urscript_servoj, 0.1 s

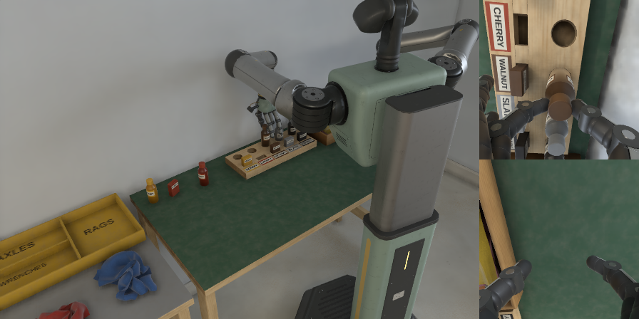R joints 106 61 -116 118 -76 1 -47, 446 -319 149, 0 0 -100, -97 -22 0, 61, tips 0 -40 145, 23 101 131, 0 39 147, -23 103 129. L joints 99 19 -116 77 -69 13 -19, 612 139 130, 1 1 -100, 97 23 1, 20, tips 0 21 144, 23 -78 145, 0 -17 146, -23 -78 145. Torso joints 773. Base. Camera -879 807 1083, 78 -28 -57, -37 -93 -6
servoj([1.8491, 1.0592, -2.0181, 2.0664, -1.3259, 0.0191, -0.8168]) # right
rq_move(131) # right
set_thumb([0.000, -0.040, 0.145]) # right
set_index([0.023, 0.101, 0.131]) # right
set_middle([0.000, 0.039, 0.147]) # right
set_ring([-0.023, 0.103, 0.129]) # right
servoj([1.7344, 0.3345, -2.0262, 1.3370, -1.2122, 0.2296, -0.3328]) # left
rq_move(215) # left
set_thumb([0.000, 0.021, 0.144]) # left
set_index([0.023, -0.078, 0.145]) # left
set_middle([0.000, -0.017, 0.146]) # left
set_ring([-0.023, -0.078, 0.145]) # left
set_torso([0.773])
set_base([0.000, 0.000, 0.0000])

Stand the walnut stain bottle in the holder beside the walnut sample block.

rq_move(130) # right
set_index([0.023, 0.104, 0.128]) # right
set_middle([0.000, 0.040, 0.147]) # right
servoj([1.7234, 0.3312, -2.0284, 1.3307, -1.2048, 0.2232, -0.3339]) # left
rq_move(245) # left
set_thumb([0.000, 0.006, 0.139]) # left
set_middle([0.000, 0.005, 0.136]) # left
set_base([0.000, 0.000, 0.0002])
